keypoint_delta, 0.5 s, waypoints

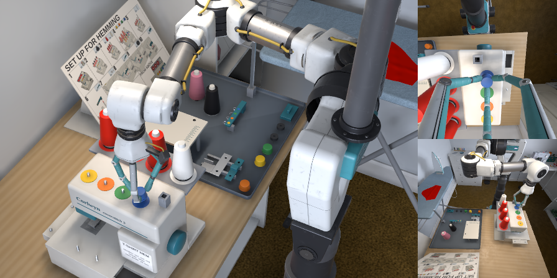R -168 1183 956, -1 100 0, -87 0 -49, 25, tips 0 -21 199, 16 9 199, -16 9 199. Base. Camera 2243, 0 72 69, 100 0 0

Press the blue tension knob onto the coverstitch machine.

R501512500486500493512501507t500508498i493493498m506495498
